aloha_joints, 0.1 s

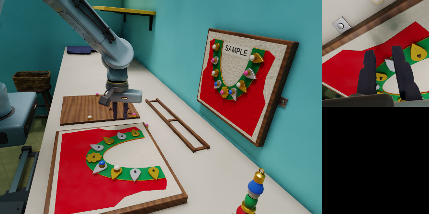R joints 59 42 47 114 -58 52 -71, 477 -200 74, 0 0 -100, 95 -32 0, 20. Torso joints 481. Base. Camera 370 -805 385, 36 84 -41, 93 -36 8
[1.037, 0.727, 0.824, 1.984, -1.009, 0.906, -1.235, 0.28, 0.481, 0.000, 0.000, 0.000]

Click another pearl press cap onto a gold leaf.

[0.949, 0.740, 0.811, 1.989, -1.020, 0.887, -1.164, 0.28, 0.481, 0.000, 0.000, 0.000]
